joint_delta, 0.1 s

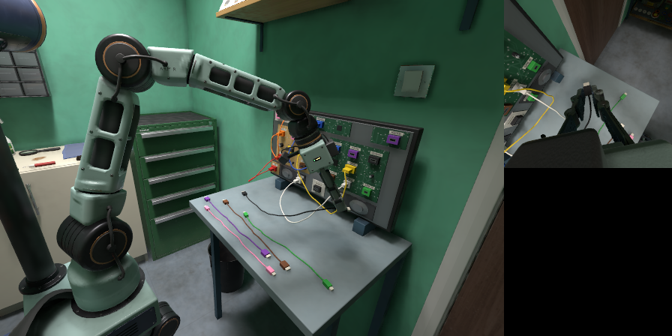R joints -14 16 -45 97 -1 43 25, 530 -292 182, 32 -40 -86, -79 -61 -1, 17. Torso joints 147. Base. Camera -14 -516 488, 65 67 -37, 72 -69 2

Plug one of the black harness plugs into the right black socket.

R565500553460560514359483 B500500500
